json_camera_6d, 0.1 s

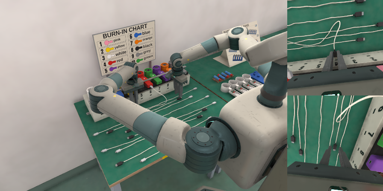R 233 -14 1292, 15 73 66, -52 -51 69, 31. L -58 52 1235, 6 78 62, -87 35 -36, 16. Base. Camera 1657, -5 -78 -62
{"right": {"position": [0.233, -0.014, 1.292], "rotation": [-0.841, 0.449, -0.303, -0.519, -0.510, 0.686], "gripper": 0.031}, "left": {"position": [-0.058, 0.052, 1.235], "rotation": [0.494, 0.517, -0.699, -0.867, 0.346, -0.358], "gripper": 0.016}, "base": [0.000, 0.000, 0.000]}

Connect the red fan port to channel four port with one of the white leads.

{"right": {"position": [0.239, -0.002, 1.305], "rotation": [-0.841, 0.448, -0.305, -0.520, -0.512, 0.683], "gripper": 0.031}, "left": {"position": [-0.058, 0.052, 1.235], "rotation": [0.495, 0.517, -0.699, -0.867, 0.346, -0.358], "gripper": 0.000}, "base": [0.000, 0.000, 0.000]}
